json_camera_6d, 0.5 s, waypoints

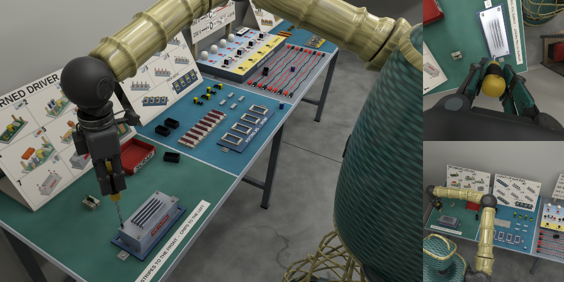R -216 81 705, -2 79 62, 45 56 -69, 31. Base. Camera 726, 3 -78 -62
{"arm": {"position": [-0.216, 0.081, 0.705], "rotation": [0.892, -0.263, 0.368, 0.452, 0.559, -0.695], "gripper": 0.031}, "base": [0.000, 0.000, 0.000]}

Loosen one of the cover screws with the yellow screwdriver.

{"arm": {"position": [-0.216, 0.084, 0.705], "rotation": [0.061, -0.617, 0.785, 0.998, 0.061, -0.030], "gripper": 0.025}, "base": [0.000, 0.000, 0.000]}
